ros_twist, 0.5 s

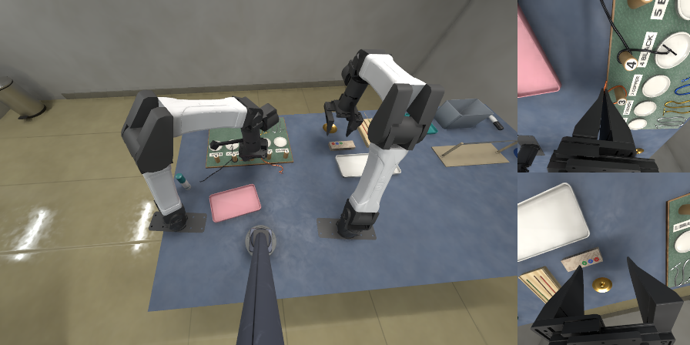R 401 -292 110, -5 4 -100, 0 100 4, 75. L 300 76 57, 6 -7 -100, 100 -3 7, 3. Camera -93 3 620, 51 2 -86, 4 -100 0

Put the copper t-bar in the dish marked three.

right_twist: {linear: {x: 0.000, y: 0.000, z: 0.000}, angular: {x: 0.00, y: 0.00, z: 0.00}}
right_gripper: {position: 0.075}
left_twist: {linear: {x: 0.076, y: -0.094, z: 0.004}, angular: {x: 0.09, y: 0.06, z: -0.26}}
left_gripper: {position: 0.000}
